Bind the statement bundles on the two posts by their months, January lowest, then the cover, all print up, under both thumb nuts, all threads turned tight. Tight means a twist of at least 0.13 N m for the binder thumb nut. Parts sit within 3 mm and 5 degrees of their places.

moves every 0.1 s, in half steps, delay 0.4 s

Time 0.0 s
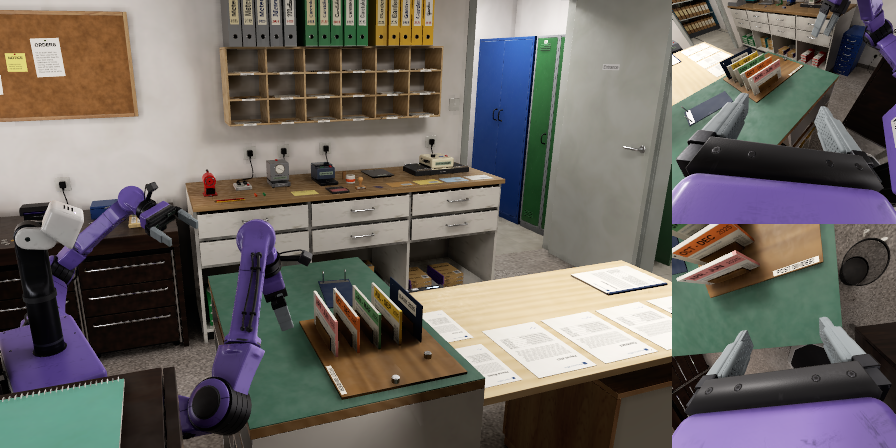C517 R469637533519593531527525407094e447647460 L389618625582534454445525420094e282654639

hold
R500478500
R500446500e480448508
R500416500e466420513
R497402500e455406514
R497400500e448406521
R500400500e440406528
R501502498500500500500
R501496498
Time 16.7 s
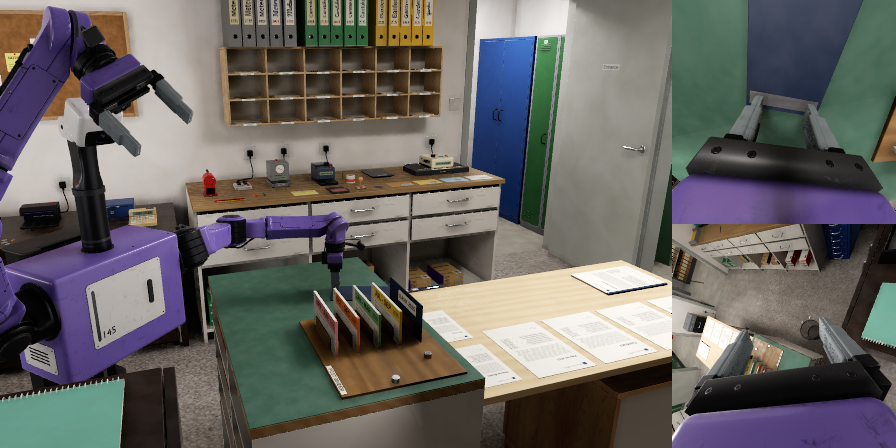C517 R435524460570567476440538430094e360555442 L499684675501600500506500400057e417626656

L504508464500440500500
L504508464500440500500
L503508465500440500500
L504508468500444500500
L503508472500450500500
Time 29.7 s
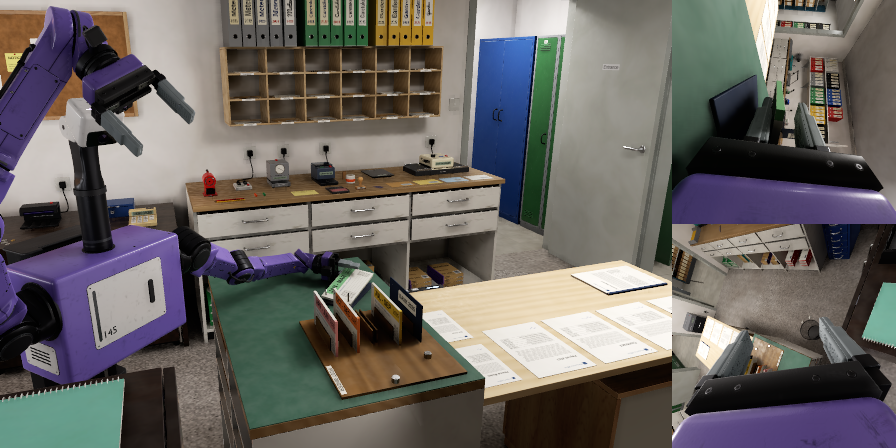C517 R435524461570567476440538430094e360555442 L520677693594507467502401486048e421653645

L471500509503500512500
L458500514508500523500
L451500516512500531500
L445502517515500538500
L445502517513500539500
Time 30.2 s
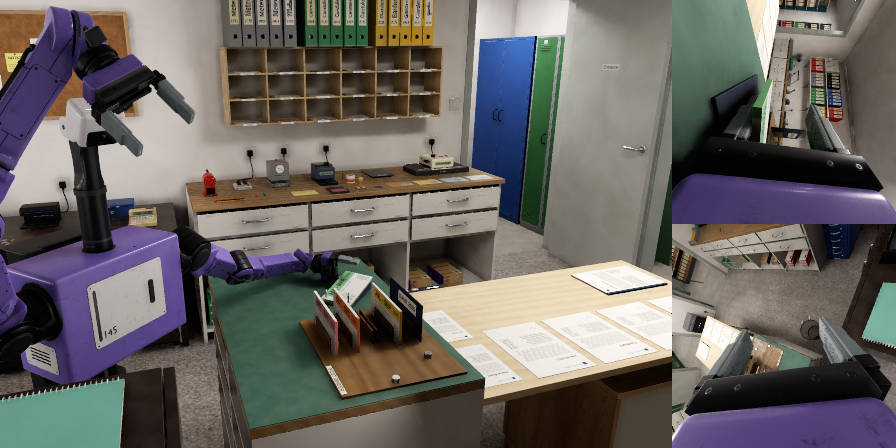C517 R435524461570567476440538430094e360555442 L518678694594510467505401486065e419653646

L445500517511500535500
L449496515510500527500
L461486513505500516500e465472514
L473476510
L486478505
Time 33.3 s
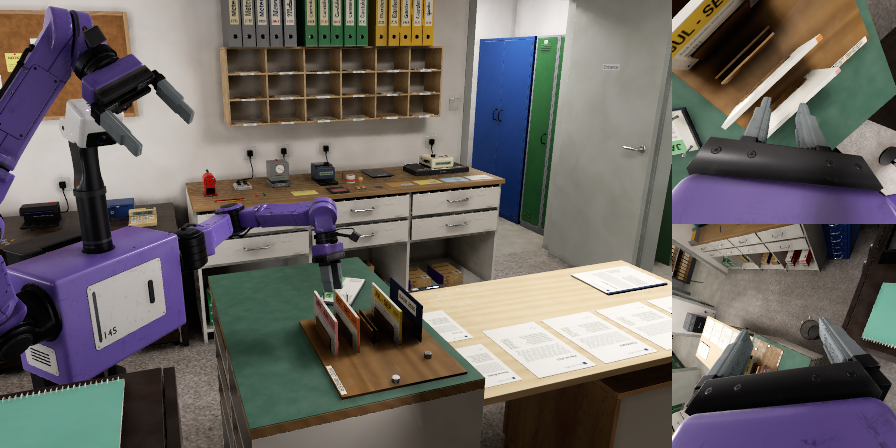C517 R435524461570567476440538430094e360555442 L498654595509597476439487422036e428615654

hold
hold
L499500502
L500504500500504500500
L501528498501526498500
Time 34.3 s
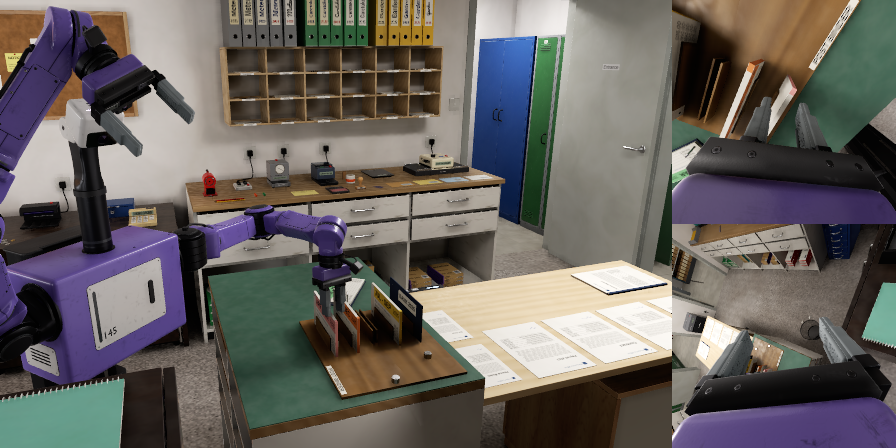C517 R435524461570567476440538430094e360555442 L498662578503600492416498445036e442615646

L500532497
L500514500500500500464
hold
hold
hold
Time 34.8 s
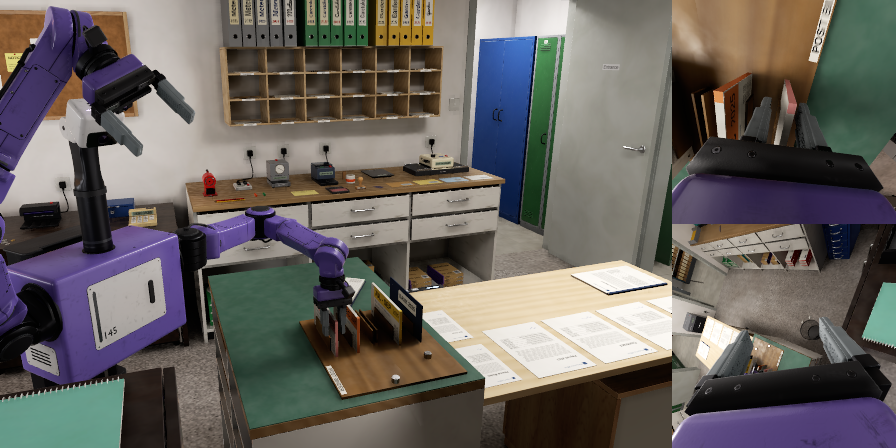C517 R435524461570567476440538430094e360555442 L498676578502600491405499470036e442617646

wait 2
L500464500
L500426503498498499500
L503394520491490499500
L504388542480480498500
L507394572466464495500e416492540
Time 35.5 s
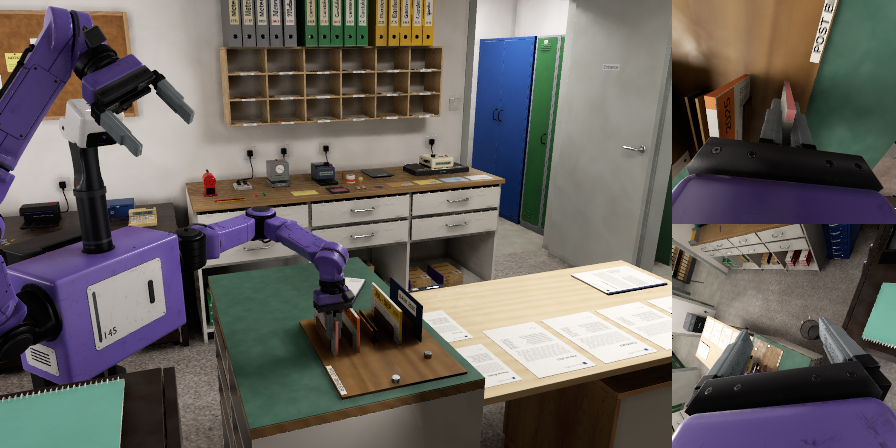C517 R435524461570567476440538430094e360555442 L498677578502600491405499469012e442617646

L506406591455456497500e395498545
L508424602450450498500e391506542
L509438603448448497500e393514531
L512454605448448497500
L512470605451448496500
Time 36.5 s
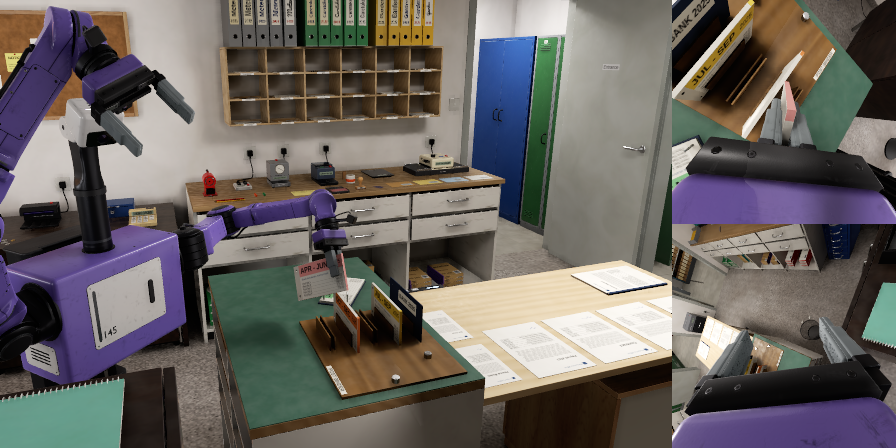C517 R435524461570567476440538430094e360555442 L502644611525579445435471429012e408620658

L515492612449448495500e465544490
L515508615449448495500
L514526617449448495500
L513542618448448497500
L513552621448448497500
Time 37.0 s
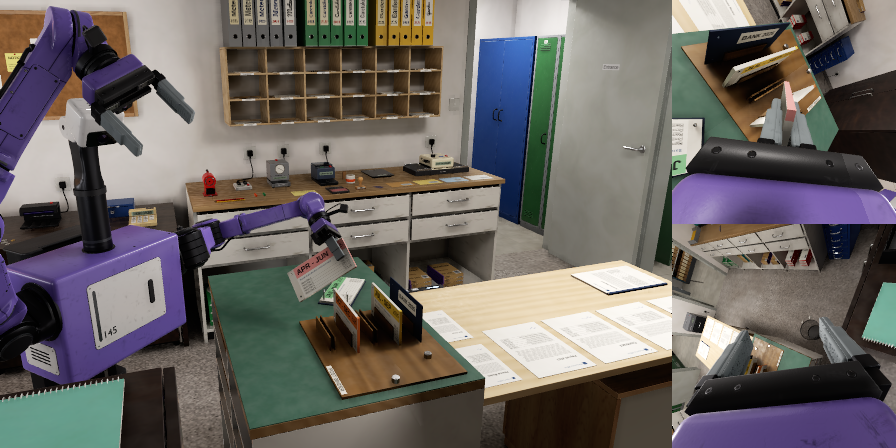C517 R435524461570567476440538430094e360555442 L506641636552553433463443427012e397631657

L513556621450448498500
L512556623450448498500
L512554623448448497500
L511556624448448497500
L511556624449448495500e528540478
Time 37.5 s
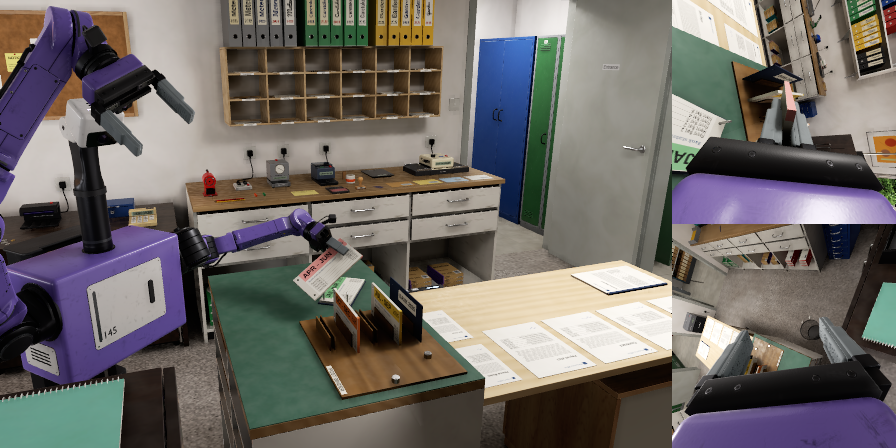C517 R435524461570567476440538430094e360555442 L509650663578526443488417446012e394644652

L510560619452450498500
L507562589464462499500
L504562555478476499500
L502542524490488500500
L501520508
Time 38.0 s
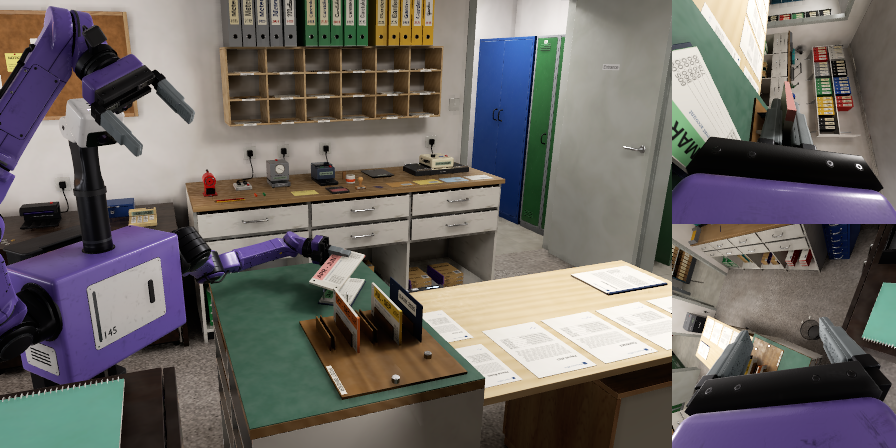C517 R435524461570567476440538430094e360555442 L512662690595506471500402480012e399654647

hold
hold
hold
hold
hold
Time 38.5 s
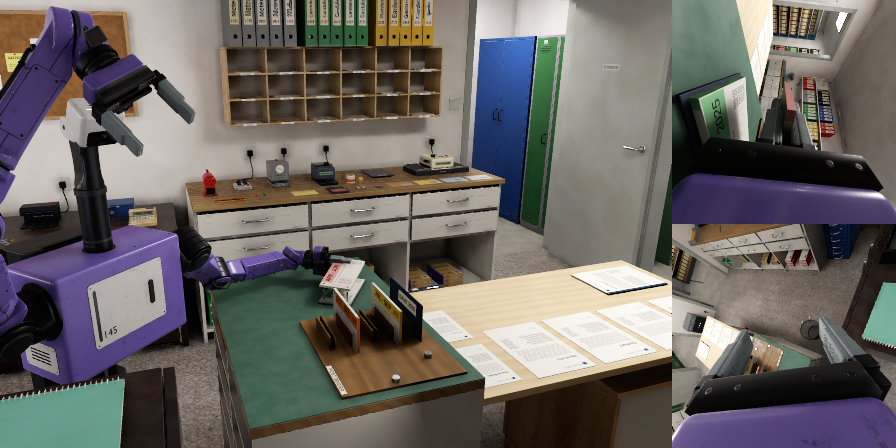C517 R435524461570567476440538430094e360555442 L513671697598504481502401490012e403658645

L500502500
L499506502498500499500
L499510502
L499512502
L500512500
L498512499
L501512496
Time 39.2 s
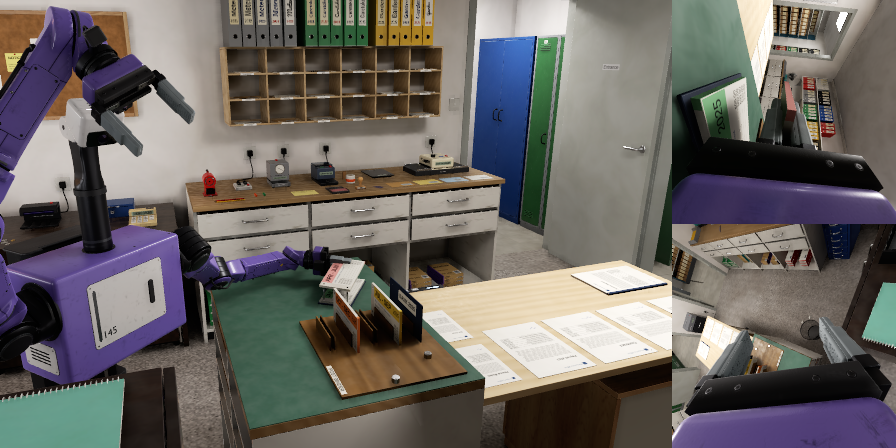C517 R435524461570567476440538430094e360555442 L513672697598504481502400490012e404658645

L502512494502500501500
L504514495
L502516497
L498514499503500502500
L497506498506500505500
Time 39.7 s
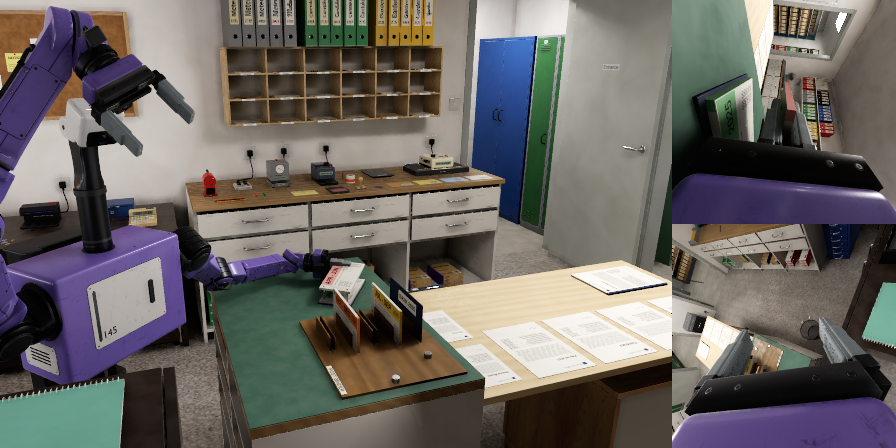C517 R435524461570567476440538430094e360555442 L513675697598504481502400491012e405659644

L496500499
hold
hold
hold
L500498500500500500538
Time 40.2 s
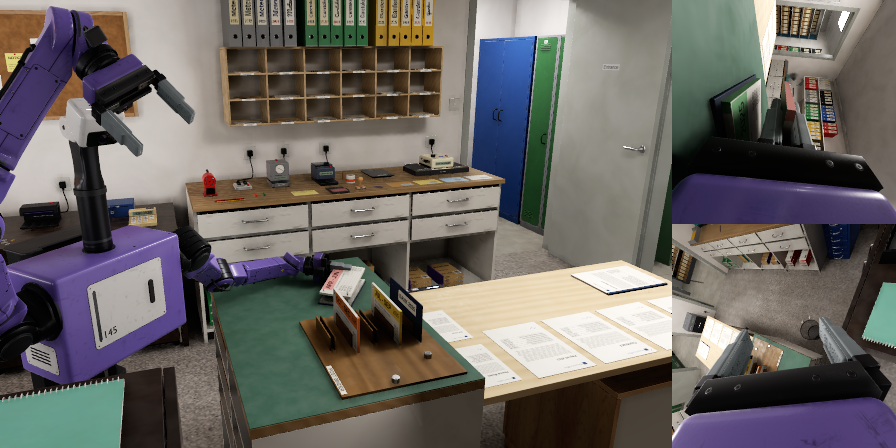C517 R435524461570567476440538430094e360555442 L513677697598505481503401488012e405659644

hold
hold
hold
L498500499
L486500502501500506500
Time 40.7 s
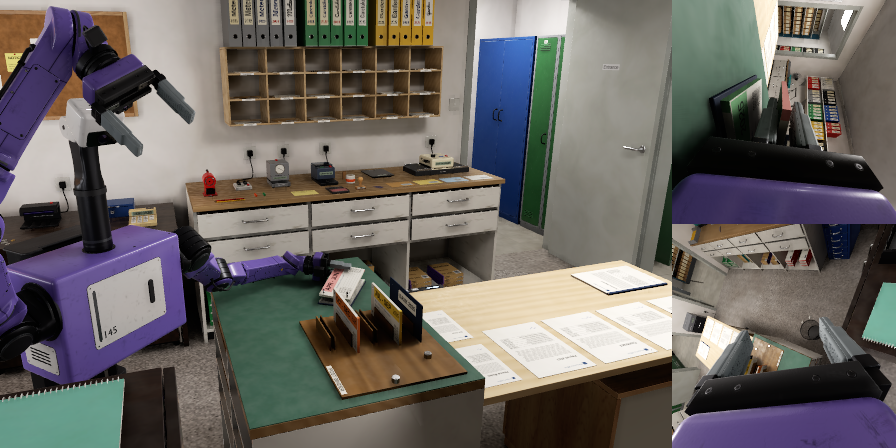C517 R435524461570567476440538430094e360555442 L513677697598507481504401487036e404659644

L470500503502500511500
L455500507504500522500
L444500509506500532500
L441500509508500540500
L440500511507500542500
L441500509506500536500
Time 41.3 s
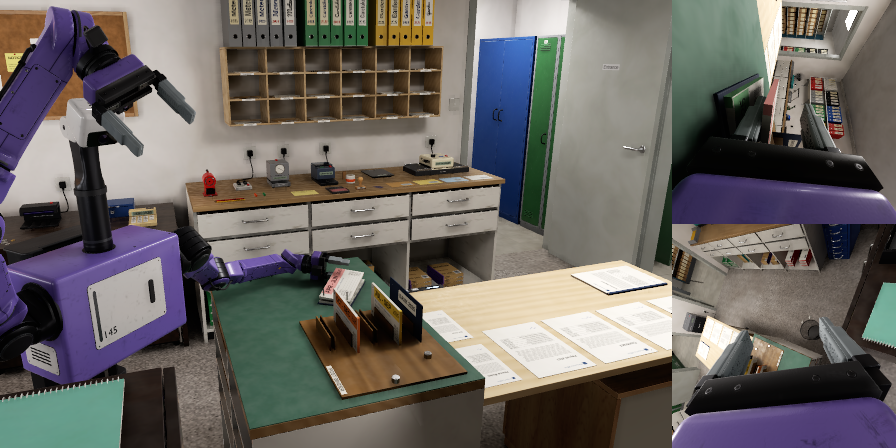C517 R435524461570567476440538430094e360555442 L510677697598511482508401486050e402658645

L446496510504500528500e455446517
L458484507503500517500
L472474504
L484478501
hold
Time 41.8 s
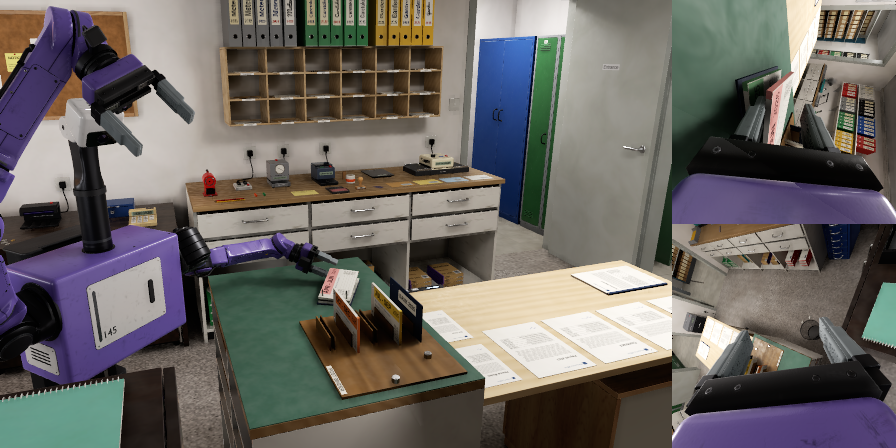C517 R435524461570567476440538430094e360555442 L497678700591538483535408481050e389648650

L500498500
hold
hold
L518482459514520505486
L538468417527540510500
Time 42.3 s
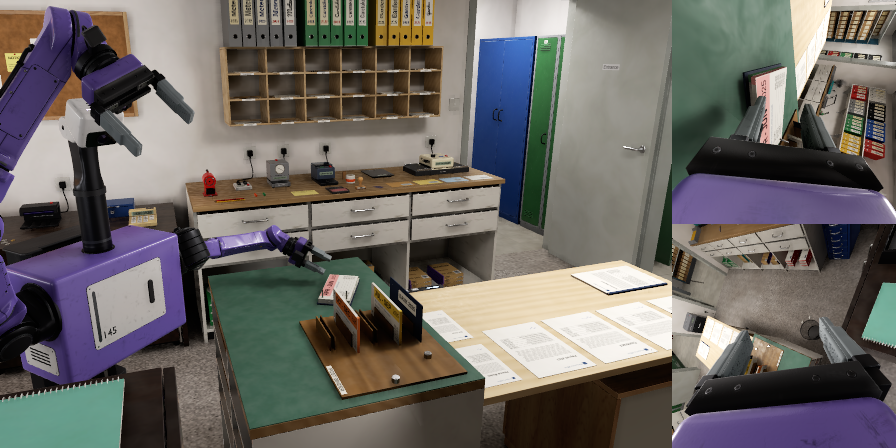C517 R435524461570567476440538430094e360555442 L492674700589543484540410481050e383642651

L554460381538556515500
L555466377540558517500
L555470377541558515500
L554472378539558514500
L553472380538560515500e564438521
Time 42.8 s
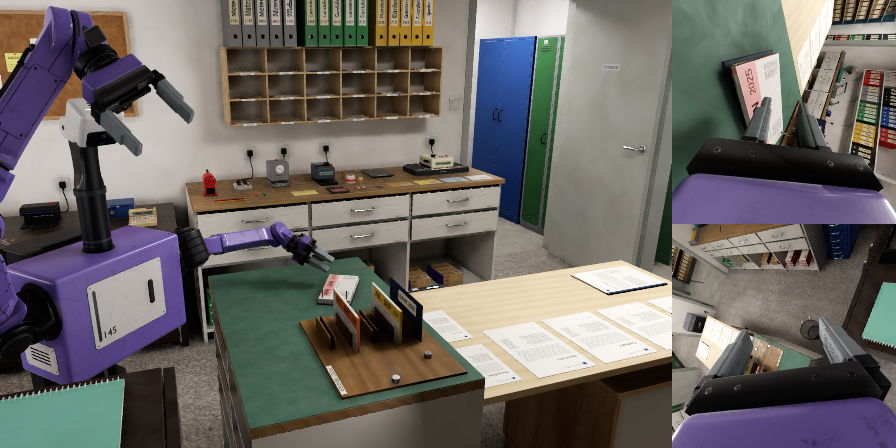C517 R435524461570567476440538430094e360555442 L497670689583550474539416462036e385637653

L553472383538558515500e573434519
L553470383540558517500
L553472383539558514500
L552472384538558515500
L552472387538558515500
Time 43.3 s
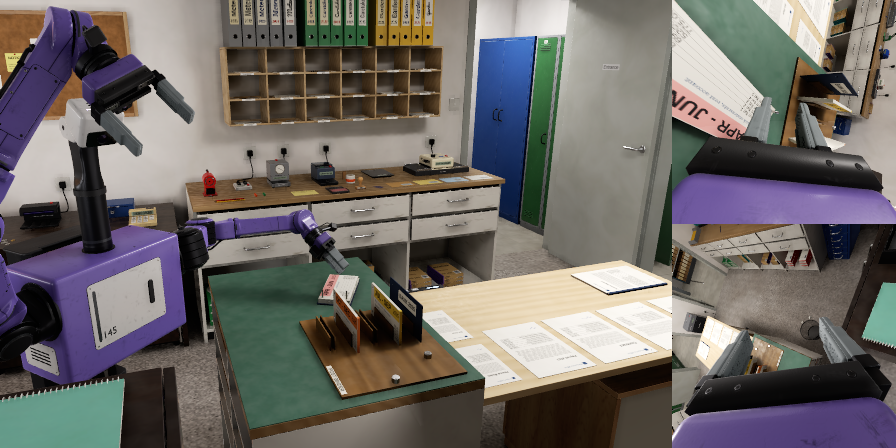C517 R435524461570567476440538430094e360555442 L508664665563567460524435428036e393628657

L552470387540558517500
L554470388541558515500
L553474390539558514500
L553480390539558514500
L554492391538558515500
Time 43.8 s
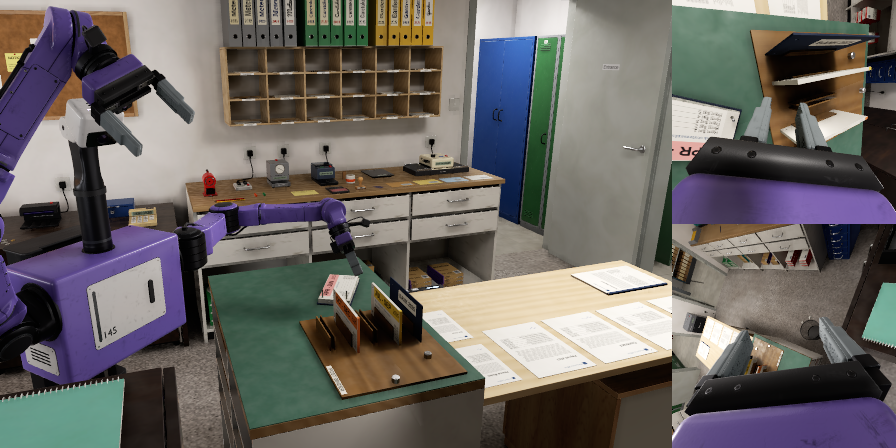C517 R435524461570567476440538430094e360555442 L520657637533586462488464407036e418615657

L556502392541558515500
L556510392541558515500
L556512395539556514500
L551520403538552513500
L544526419532544511500
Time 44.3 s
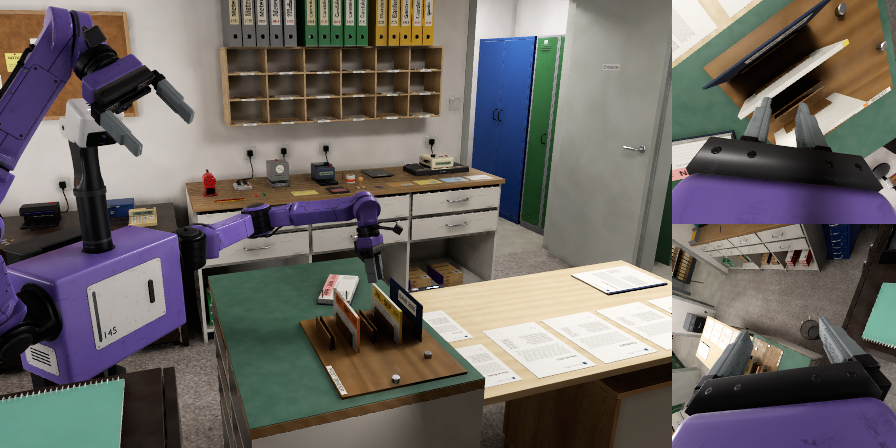C517 R435524461570567476440538430094e360555442 L530654615512597479453486413036e440614647

L528522448521530505500
L514512478
hold
L499500504501500498500
hold
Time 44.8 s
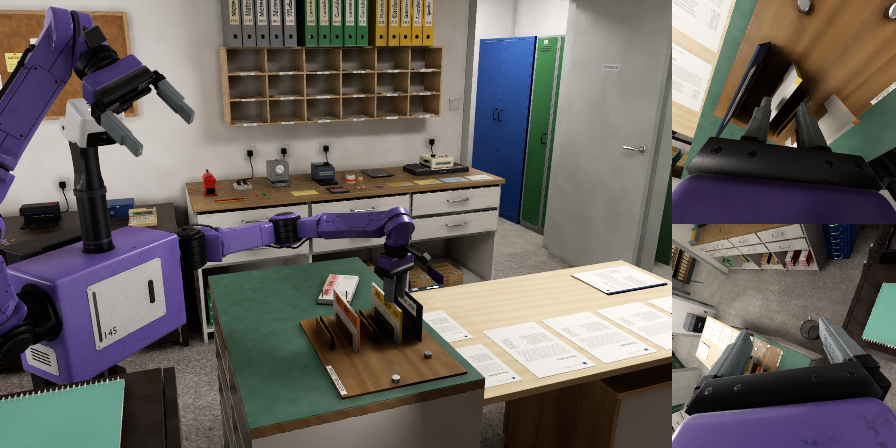C517 R435524460570567476440538430094e360555442 L541658594498600504423501436036e464615624

hold
L500528500499524502500
L500554503499546504500
L499578504498558506500
L500578503498548506500
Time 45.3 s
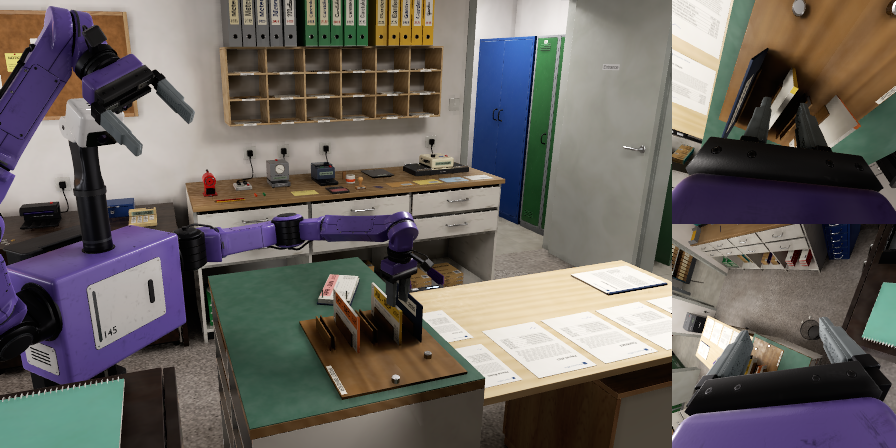C517 R435524461570567476440538430094e360555442 L542659592498600507421503439036e466614620

L499570502498530503500
L499554502
L499532502
L500514500500500500464
hold
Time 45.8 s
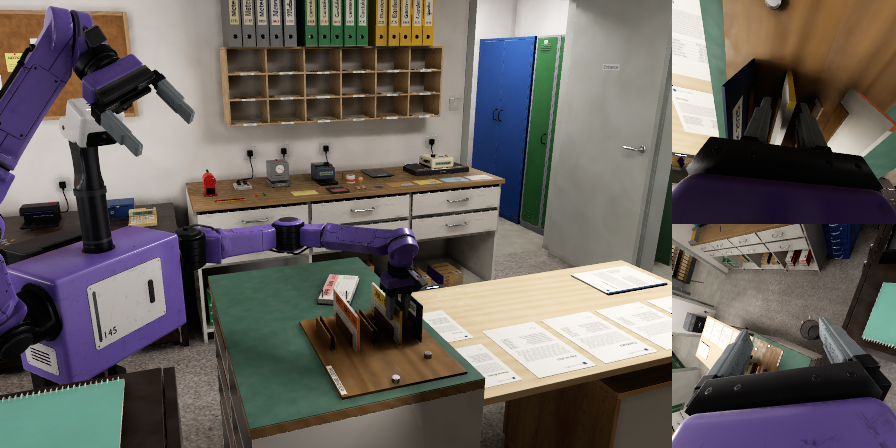C517 R435524461570567476440538430094e360555442 L542673593497600507405499467036e466619620

L500500500
hold
hold
hold
L500464500
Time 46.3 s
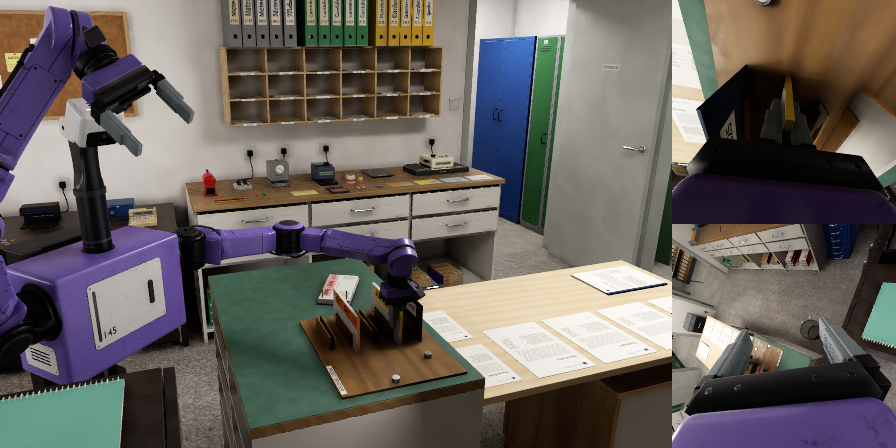C517 R435524461570567476440538430094e360555442 L542678593497600507405499469012e466620620

L499428502e498482503
L497392508497496498500
L491384519490488497500
L481404540475474497500
L470434565462462495500
L464458583455454494500
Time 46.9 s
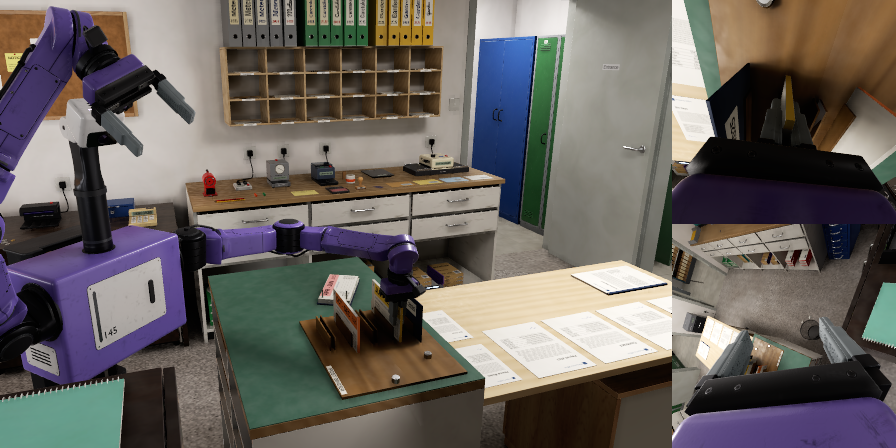C517 R435524461570567476440538430094e360555442 L542673593496600506405499469012e466619620

L464466587450450494500
L464466587449450495500
L463464585449450495500
L465462586449450495500
L466466587450450494500e410486556
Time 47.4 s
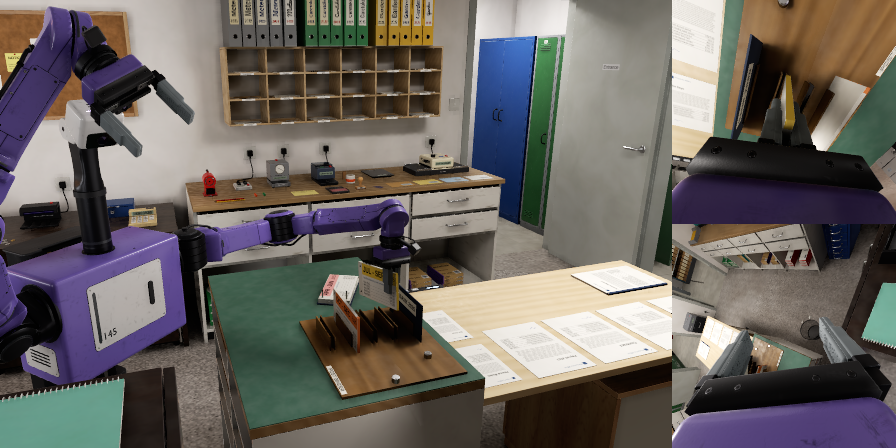C517 R435524460570567476440538430094e360556442 L538654603501599487413494451012e458615632

L467476590450450494500e409486550
L469486591452450495500
L467494592451450496500
L469496594449450495500
L469498594450450494500
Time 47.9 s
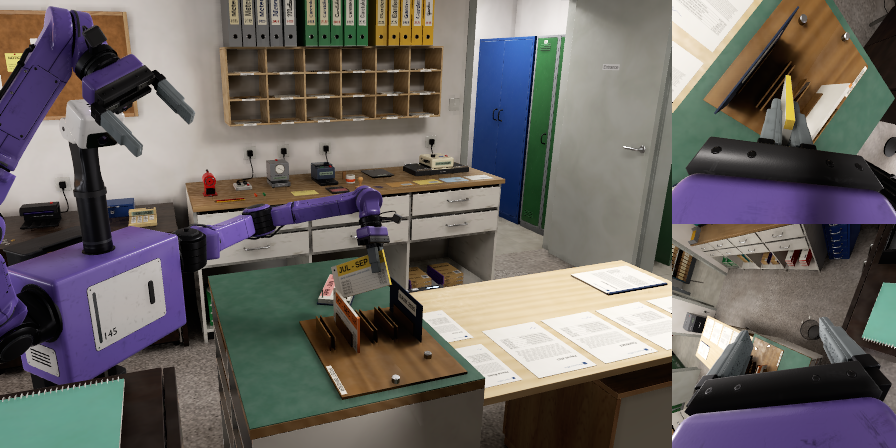C517 R435524461570567476440538430094e360556442 L531647622517587453436473428012e439615648

L471500595450450494500
L469502596450450494500
L468508598450450494500
L468522598452450495500e442538505
L469536601452450495500e444542499
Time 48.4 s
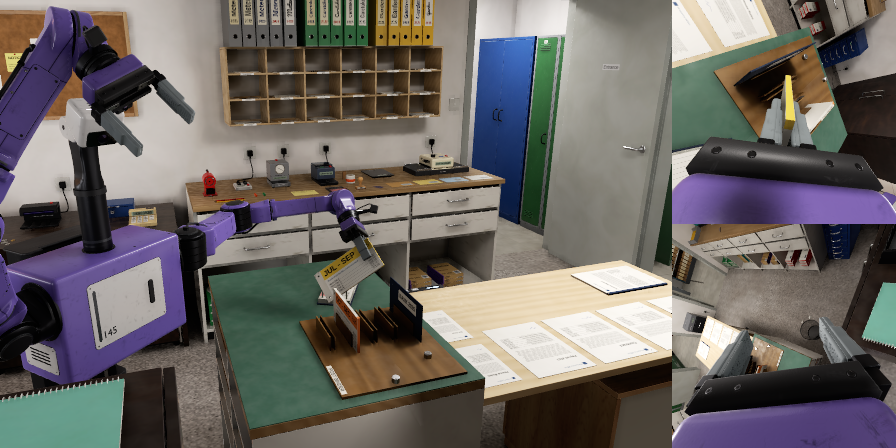C517 R435524461570567476440538430094e360555442 L524645642542563435464446424012e420615656

L469546601450450494500
L468550605450450494500e458566489
L468552602450450494500e466578485
L468554605452450495500e472576480
L466556604452450495500e480578476
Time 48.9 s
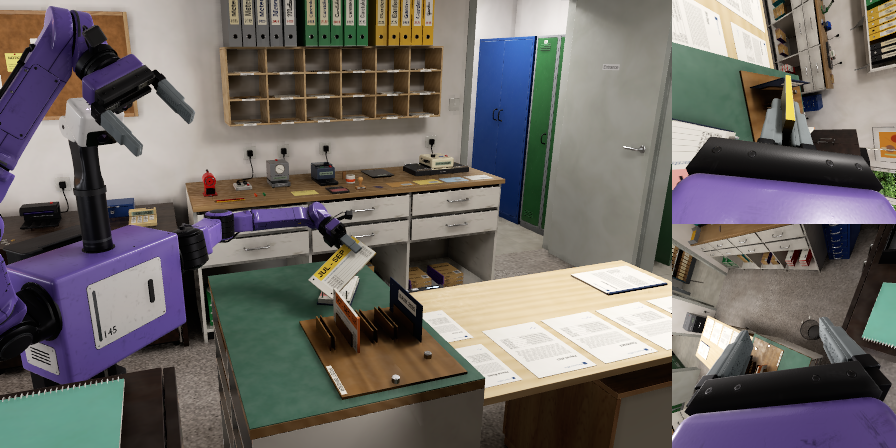C517 R435524461570567476440538430094e360555442 L517649666572534439490418443012e404625658

L467556600454452496500e489572475
L475562576464464496500
L486560547477478498500
L494542518
L498520506497496500500
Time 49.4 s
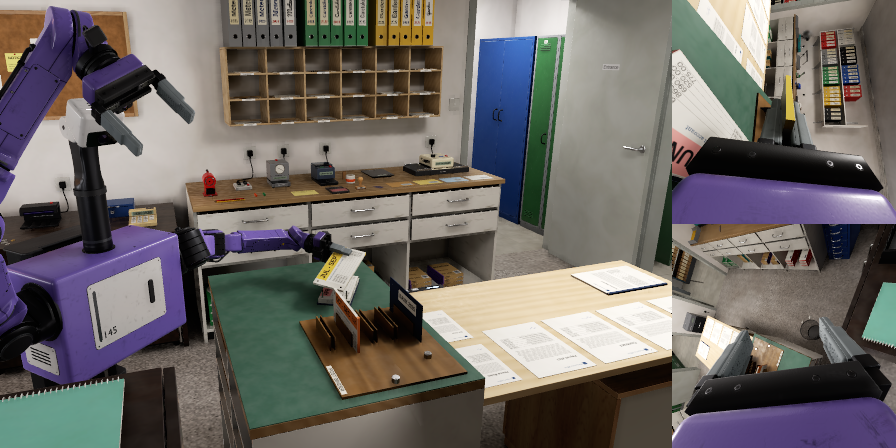C517 R435524461570567476440538430094e360555442 L511661690592511463502403476012e399642654

hold
hold
hold
hold
hold
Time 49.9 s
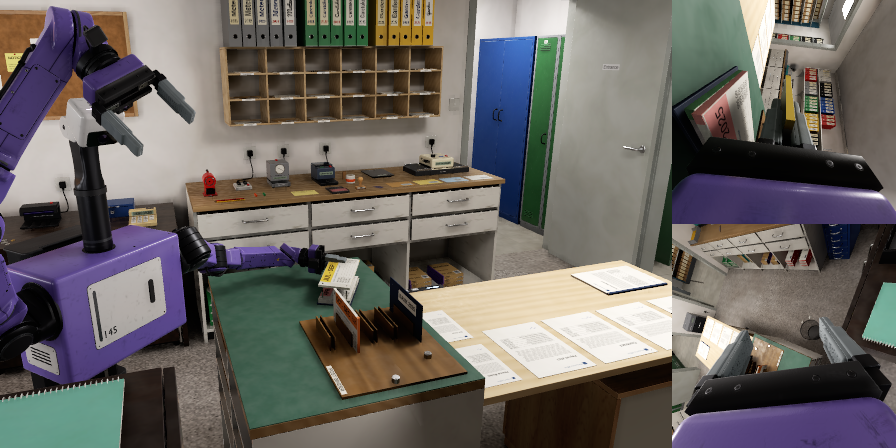C517 R435524461570567476440538430094e360555442 L508671698597505474503401490012e401648651

L498502499
L497506500497500500500
L497512500
L498512499
L500514500
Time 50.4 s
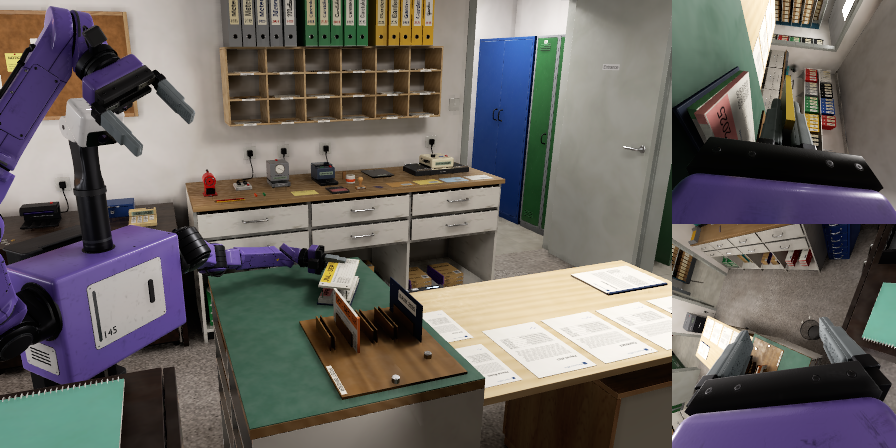C517 R435524461570567476440538430094e360555442 L508671698597505475503401490012e401648651

L501512498
L502512497
L504512495502498501500
L504514495
L502516497500500503500
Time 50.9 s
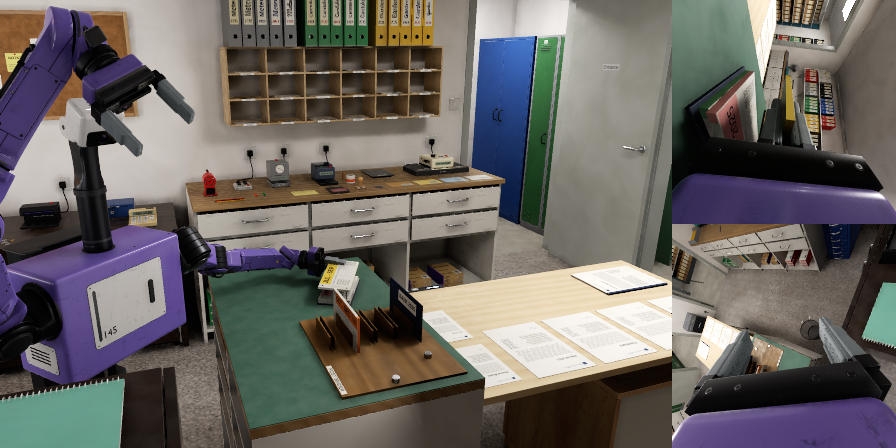C517 R435524461570567476440538430094e360555442 L508673698597505475503400491012e401648651

L498516499502500504500
L496512499506500505500
hold
hold
hold
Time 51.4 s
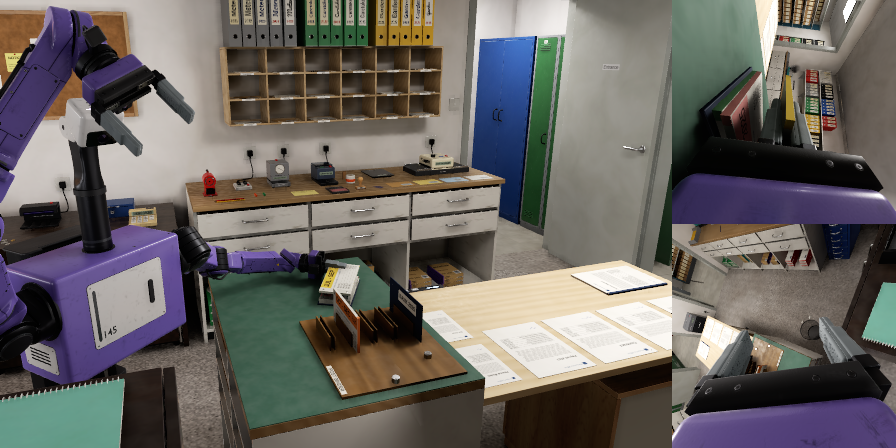C517 R435524461570567476440538430094e360555442 L508677697597506475504401491012e403650650

hold
hold
L498500499500502500516
hold
hold
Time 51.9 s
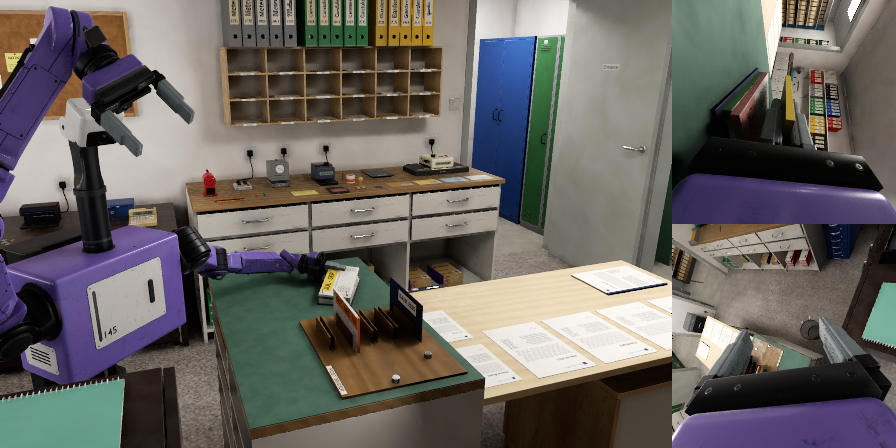C517 R435524461570567476440538430094e360555442 L508678697597508476506401488012e402650650

L500498500
L493498503500500503500
L479496505501500508500
L461496509504500518503
L447496511507500527500
L442494512509500536505
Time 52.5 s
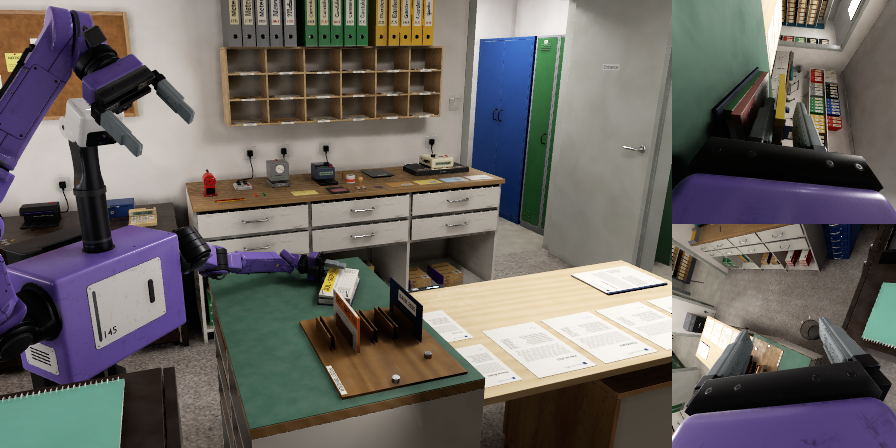C517 R435524461570567476440538430094e360555442 L508678697596509475506401488028e402649650

L439498513511500540500
L441498514509500539500e454424516
L443498513508500533500
L452488512505500524500
L464478509
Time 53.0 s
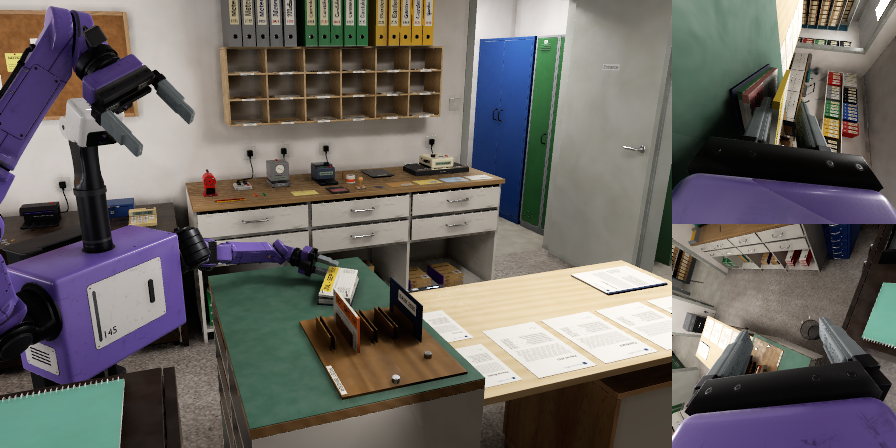C517 R435524461570567476440538430094e360555442 L498678700593527476523404483036e393643652

L479476505
L492484501
L497494500
hold
hold
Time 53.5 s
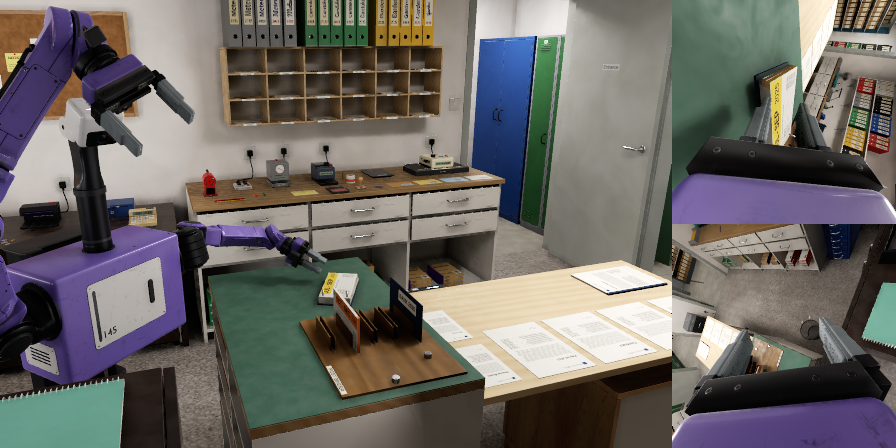C517 R435524461570567476440538430094e360555442 L487675702586546478541411479036e384629655

hold
L510488453514520505500
L521478406526540509500
L528470370538554513500
L528470362539556514500e498438506
L528470362541558512500e507434507
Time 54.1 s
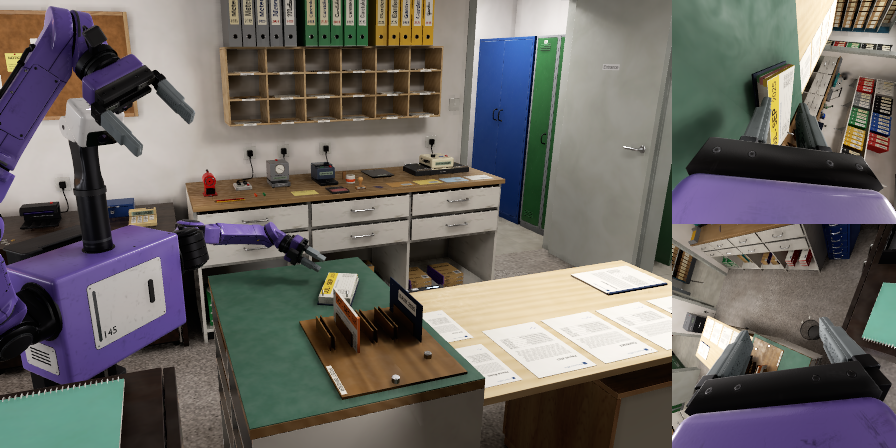C517 R435524461570567476440538430094e360555442 L487674702586545478541411478036e384628655

L529470365538560513500
L528472367538560513500
L528472370539558514500
L528470370539558514500
L527468371539558514500e558440502
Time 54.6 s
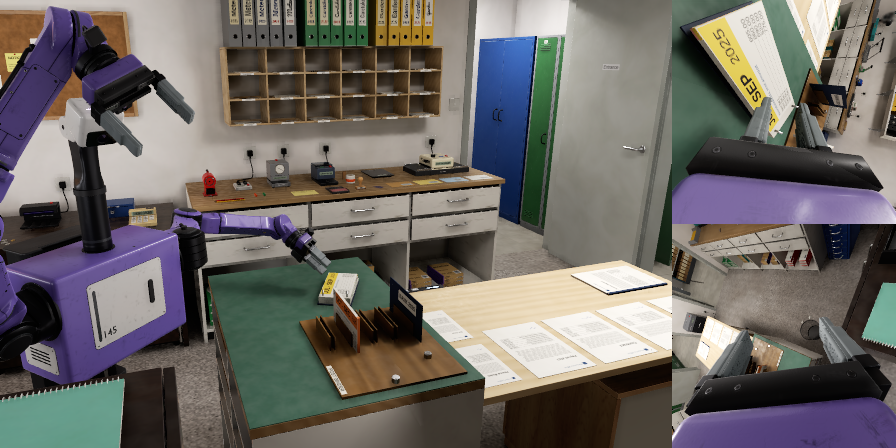C517 R435524461570567476440538430094e360555442 L492668678572559463534424444036e383618656

L527470371537558514500e569444501
L526472373538558513500e576450498
L527474374538558513500
L526476376539558514500
L528484377539556514500
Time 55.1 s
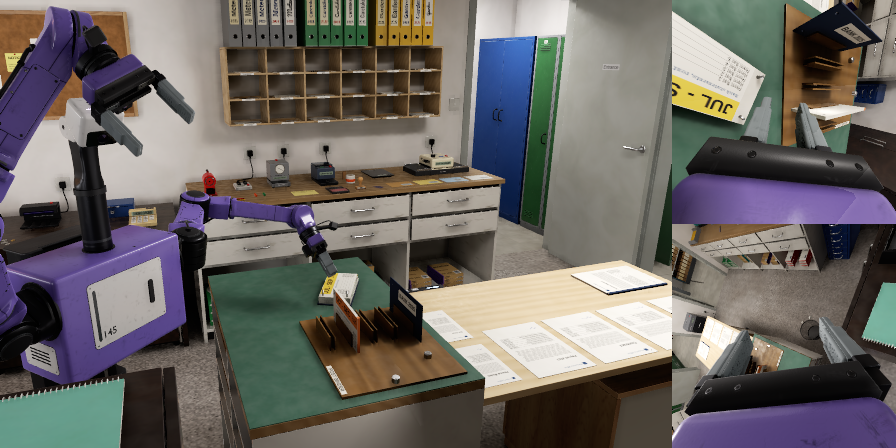C517 R435524461570567476440538430094e360555442 L498661647544579458505451413036e394603657

L529490378539556514500
L529498378538556513500
L530502381538558513500e634564472
L530504384538558513500e646600455
L532504385538556513500e650622433
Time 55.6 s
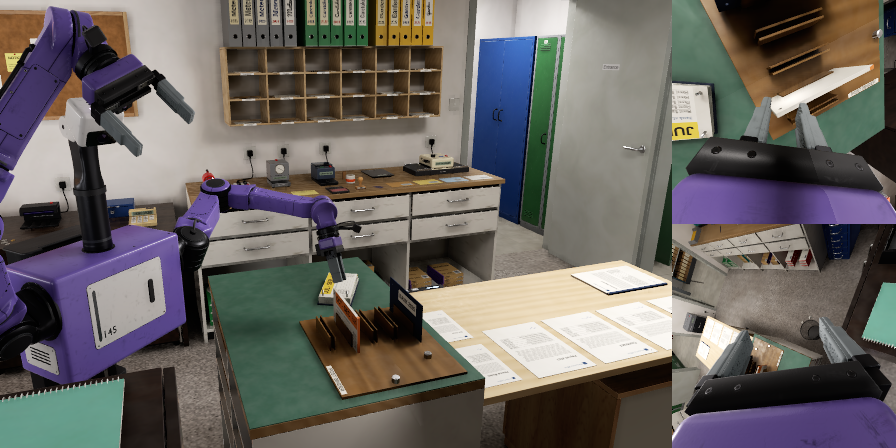C517 R435524461570567476440538430094e360555442 L503656622521593469472475407036e410597656

L529512392535550510500e635604420
L525520404530542510500e606570419
L516516437521528505500e564532443
Le531508471
L502500494
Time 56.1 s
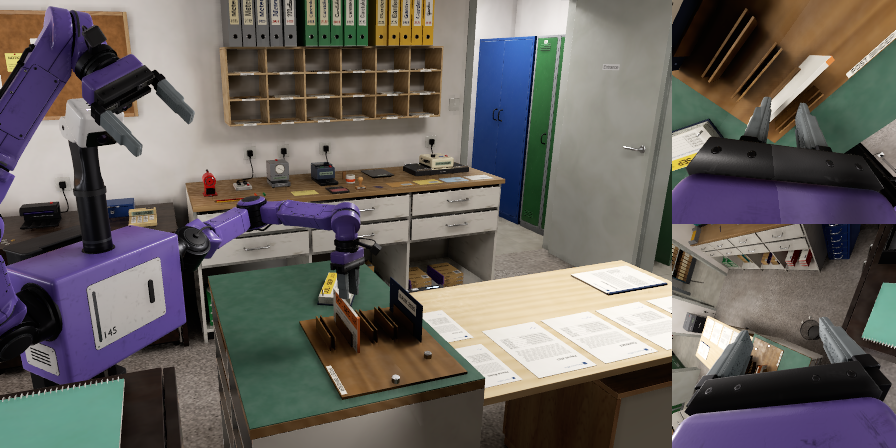C517 R435524461570567476440538430094e360555442 L510657593501600495432497427036e446617643

hold
hold
L499528504499524502500
L499554504499548504500
L498576506499558504500
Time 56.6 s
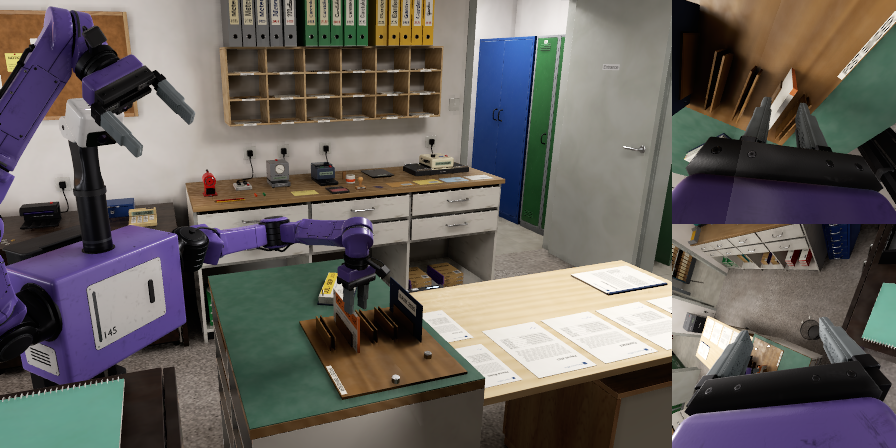C517 R435524461570567476440538430094e360555442 L513659582498600507421503438036e454621636

L498576506498550503500
L498568506499530502500
L499554504
L500532500
L498514499500500500464
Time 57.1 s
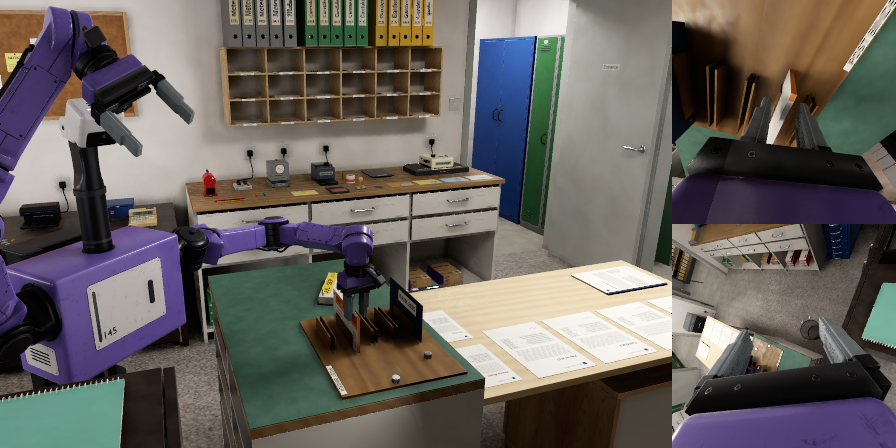C517 R435524461570567476440538430094e360555442 L513667583498600507410501457036e453622636

L498502499
hold
hold
hold
hold
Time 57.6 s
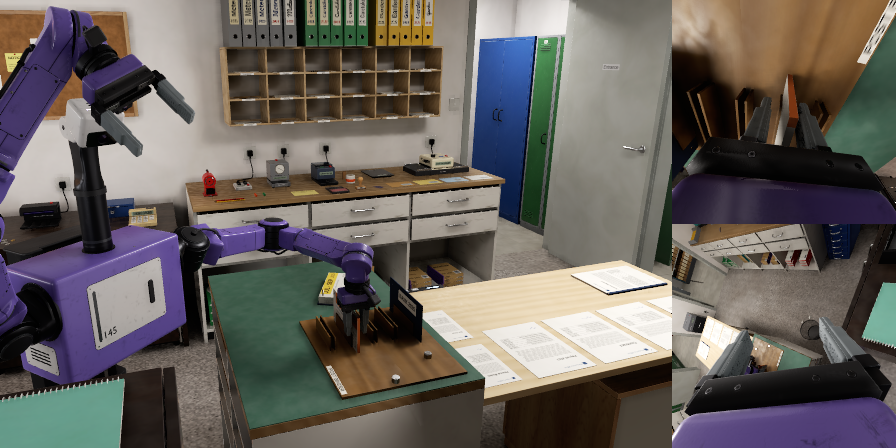C517 R435524461570567476440538430094e360555442 L512677584498600507405500469015e452623637

L502464501
L502428501498500499500
L500388510494496498500
L499376522490488497500
L495392548476474495500
L491420570464462496500
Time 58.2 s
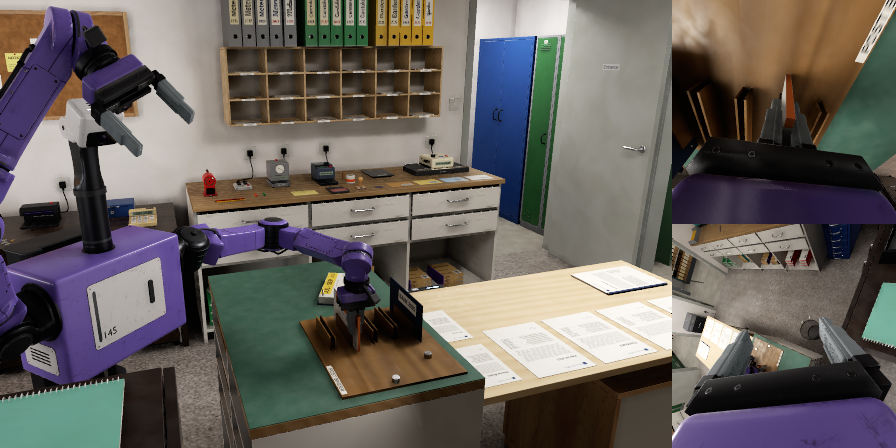C517 R435524461570567476440538430094e360555442 L512673584497600506405499469012e452622637

L488448588452454495500
L489460593450450494500
L491466595449450492500
L492468593450450494500
L493472594449450495500
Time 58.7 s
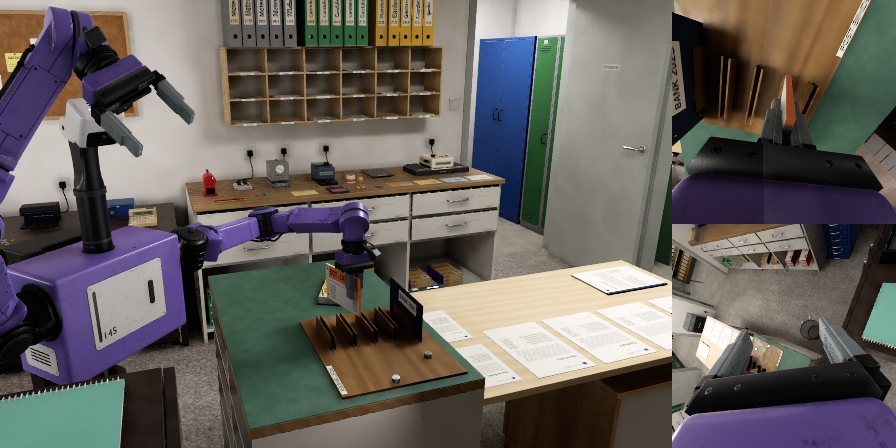C517 R435524461570567476440538430094e360555442 L512652594501599486413494451012e441614646

L492478596449450495500
L494488600450450494500
L494494600450450494500
L494498600450450494500e431522509
L494498600450450494500e436526506
